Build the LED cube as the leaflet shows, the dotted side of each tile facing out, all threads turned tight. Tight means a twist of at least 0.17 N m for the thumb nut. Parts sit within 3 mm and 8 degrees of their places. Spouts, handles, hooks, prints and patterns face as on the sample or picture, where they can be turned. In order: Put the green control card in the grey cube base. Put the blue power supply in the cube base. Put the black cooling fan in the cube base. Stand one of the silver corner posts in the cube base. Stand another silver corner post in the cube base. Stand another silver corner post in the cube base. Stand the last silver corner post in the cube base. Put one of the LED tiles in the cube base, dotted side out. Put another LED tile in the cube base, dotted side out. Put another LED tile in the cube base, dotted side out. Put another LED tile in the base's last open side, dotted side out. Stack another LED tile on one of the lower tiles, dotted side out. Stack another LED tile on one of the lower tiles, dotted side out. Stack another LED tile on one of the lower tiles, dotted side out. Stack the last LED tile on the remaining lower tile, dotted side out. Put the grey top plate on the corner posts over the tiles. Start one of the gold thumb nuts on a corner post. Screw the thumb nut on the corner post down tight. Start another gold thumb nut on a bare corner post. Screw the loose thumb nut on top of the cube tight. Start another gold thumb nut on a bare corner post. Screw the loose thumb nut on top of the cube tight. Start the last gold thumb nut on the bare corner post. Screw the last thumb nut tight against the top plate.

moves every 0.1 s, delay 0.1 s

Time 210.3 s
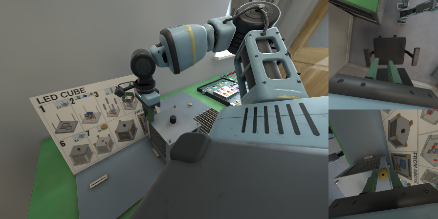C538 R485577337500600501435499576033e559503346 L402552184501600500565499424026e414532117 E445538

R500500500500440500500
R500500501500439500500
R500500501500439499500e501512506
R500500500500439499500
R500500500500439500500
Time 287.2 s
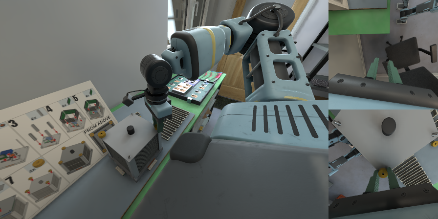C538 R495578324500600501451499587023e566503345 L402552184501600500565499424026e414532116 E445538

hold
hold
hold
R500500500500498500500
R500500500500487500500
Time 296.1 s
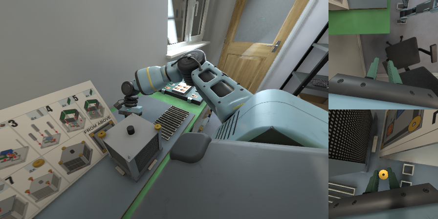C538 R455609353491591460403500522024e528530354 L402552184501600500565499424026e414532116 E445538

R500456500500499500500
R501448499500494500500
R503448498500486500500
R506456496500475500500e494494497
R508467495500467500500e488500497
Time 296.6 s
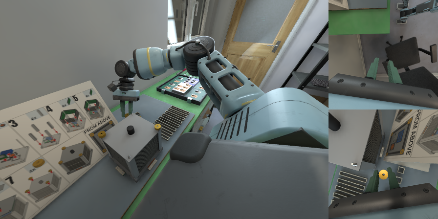C538 R456584352498591459400499502024e529522352 L402552184501600500565499424026e414532117 E445538

R509480495499462500500
R508486495499461500500
R508491495500461500500
R508492496500461500500
R508492497500460500500
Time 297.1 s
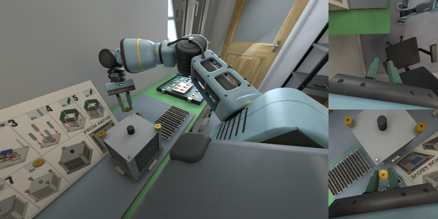C538 R461576350526591467423499436024e521520349 L402551184501600500565499424026e414532117 E445538

R507492498500460500500
R506491498500461501500
R506491498500461501500
R506491498500461500500
R505491498500461500500
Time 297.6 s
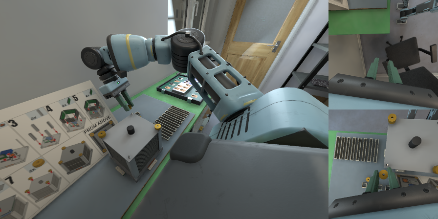C538 R464572349541591493485499401024e518515346 L402551184501600500565499424026e414532117 E445538

R504491499500461500500
R504492499500461500500
R504491499500461500500
R503491498500461501500
R502491498500461501500
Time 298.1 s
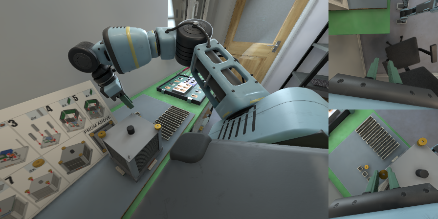C538 R466567348535591523555499417024e522510346 L402551184501600500565499424026e414532117 E445538

R502491498501461500500
R501491498501461500500e519498505
R501492497500462500500e521502507
R501501497500464500500
R501510497500468500500
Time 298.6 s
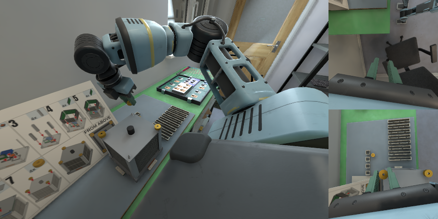C538 R467564346512590541596500473024e533510349 L402552184501600500565499424026e414532116 E445538

R500516498500479500500
R500517499
R500512499500498500500
hold
R500500500
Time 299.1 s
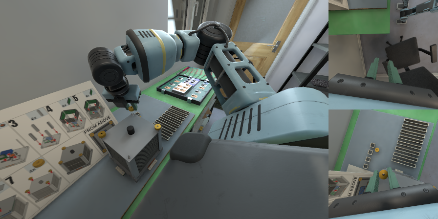C538 R467570346504590543600500492024e536512350 L402552184501600500565499424026e414532116 E445538

hold
hold
R499504500
R499507499
R499507499
R500505500
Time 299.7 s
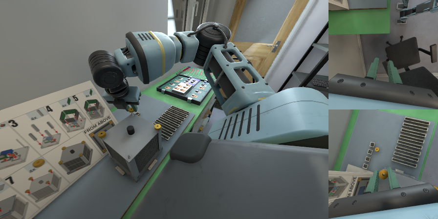C538 R467573346504590543600500492024e535513350 L402552184501600500565499424026e414532116 E445538

R500505500
R500506500
R500506500
R500506500
hold
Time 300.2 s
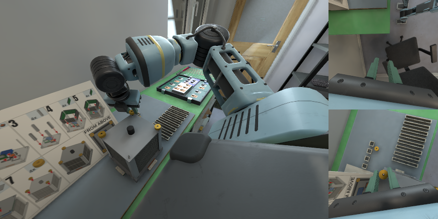C538 R466576346503590543600500492024e535514351 L402552184501600500565499424026e414532117 E445538

hold
R501501500500500500522
hold
hold
hold
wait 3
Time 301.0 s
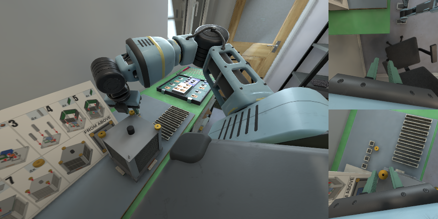C538 R467576346504590543600500492046e535514351 L402552184501600500565499424026e414532116 E445538

hold
R499500500499498500500
R499500500497488500500e510507504
R499501500493475500500
R499501499490464498500
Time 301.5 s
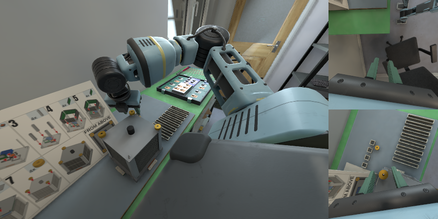C538 R466576345499592540600499504046e539516352 L402552184501600500565499424026e414532117 E445538

R498500498489457497500
R498501498489454495500e520512505
R499501498489453493500
R500502498491453491500e502510503
R501501498493452489500
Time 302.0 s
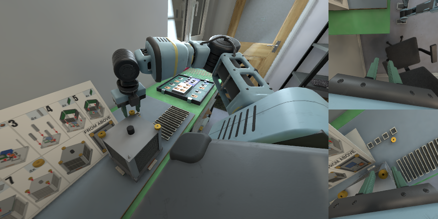C538 R466576344487598513566499575046e547522355 L402552184501600500565499424026e414532116 E445538

R501501498495455489500
R501500499496462490500
R501500500498474493500
R501500500500488497500
hold
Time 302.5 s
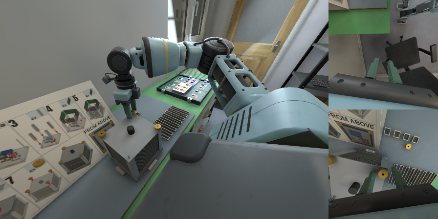C538 R466577344500600501507499600046e542522354 L402552184501600500565499424026e414532116 E445538

R500500500500500500500
hold
hold
R500500500500500500488
R500500500500499500460
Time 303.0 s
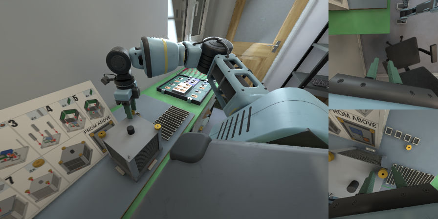C538 R466577344500600501506499600046e542522354 L402552184501600500565499424026e414532117 E445538

R500500500500499500460
hold
hold
R500500500500503500500
R500500500500516500500e501503501
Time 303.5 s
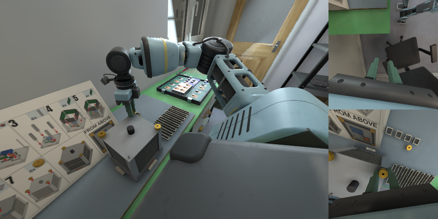C538 R466577344500600501506499600024e542522354 L402552184501600500565499424026e414532117 E445538

R500500500500532500500
R500500500500546500500
R500500500500556500500
R500500500500560500500
R500500500500561500500e500497499
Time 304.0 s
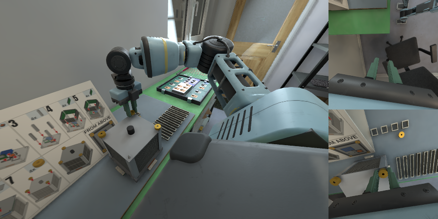C538 R466577344500600501572500569024e542519354 L402552184501600500565499424026e414532117 E445538

R500500500500561500500
R500500500500561500500
R500500500500561500500
R500500500500560500500e500494498
R500500500500560500500
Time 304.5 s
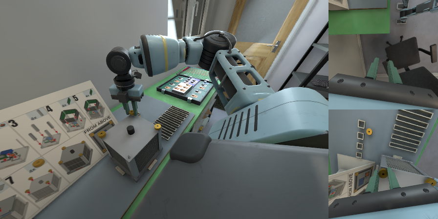C538 R466577344500600501594501465024e542516353 L402552184501600500565499424026e414532117 E445538

R500500500500561500500
R500500500500561500500e499495498
R500500500500561500500
R500500500499561500500
R500500500500561500500
